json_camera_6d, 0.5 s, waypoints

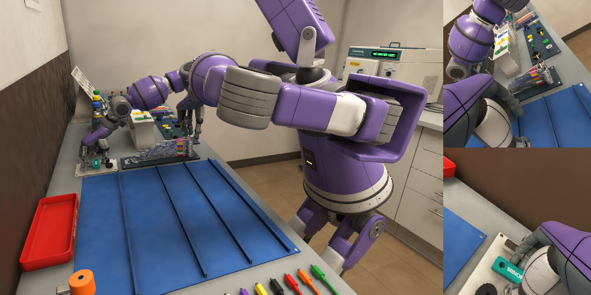R -458 52 1024, -3 93 37, -92 12 -37, 28, tips 15 25 125, 24 68 125, 6 68 125, -10 40 66. L -92 -47 882, -3 93 37, 61 31 -73, 31, tips 15 -24 125, 24 -70 126, 7 -70 126, -10 -41 66. Base. Camera 462, 3 -93 -37
{"right": {"position": [-0.458, 0.052, 1.024], "rotation": [0.386, 0.353, -0.852, -0.922, 0.117, -0.369], "gripper": 0.028, "thumb": [0.015, 0.025, 0.125], "index": [0.024, 0.068, 0.125], "middle": [0.006, 0.068, 0.125], "ring": [-0.010, 0.040, 0.066]}, "left": {"position": [-0.092, -0.047, 0.882], "rotation": [0.794, -0.201, 0.573, 0.607, 0.308, -0.733], "gripper": 0.031, "thumb": [0.015, -0.024, 0.125], "index": [0.024, -0.070, 0.126], "middle": [0.007, -0.070, 0.126], "ring": [-0.010, -0.041, 0.066]}, "base": [0.000, 0.000, 0.000]}

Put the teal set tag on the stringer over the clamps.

{"right": {"position": [-0.458, 0.053, 1.024], "rotation": [0.386, 0.353, -0.852, -0.922, 0.120, -0.368], "gripper": 0.014, "thumb": [0.015, 0.031, 0.124], "index": [0.024, 0.061, 0.125], "middle": [0.006, 0.062, 0.125], "ring": [-0.010, 0.040, 0.066]}, "left": {"position": [-0.092, -0.047, 0.883], "rotation": [0.796, -0.196, 0.573, 0.604, 0.312, -0.733], "gripper": 0.032, "thumb": [0.015, -0.024, 0.125], "index": [0.024, -0.070, 0.126], "middle": [0.006, -0.070, 0.125], "ring": [-0.010, -0.041, 0.066]}, "base": [0.000, -0.001, 0.000]}
